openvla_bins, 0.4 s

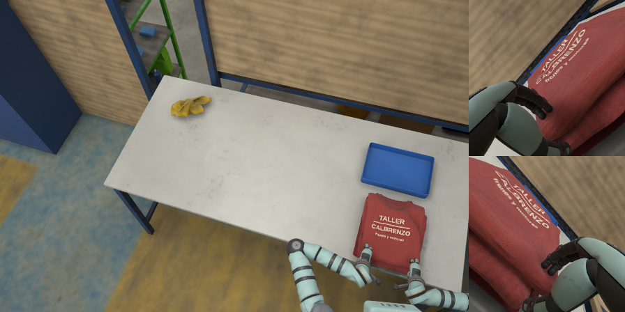R 785 503 1894, 20 23 95, 30 -94 16, 44, tips 13 11 105, 18 68 105, 3 68 106. L 601 453 1942, 20 23 95, -30 94 -16, 44, tips 13 -11 104, 18 -68 105, 3 -67 105. Base. Camera 2877, -9 -50 -86

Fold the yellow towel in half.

119 148 115 106 122 133 140 128 128 128 128 128 128 128 128 128 119 148 115 107 121 133 138 128 128 128 128 128 128 128 128 128 128 128 128
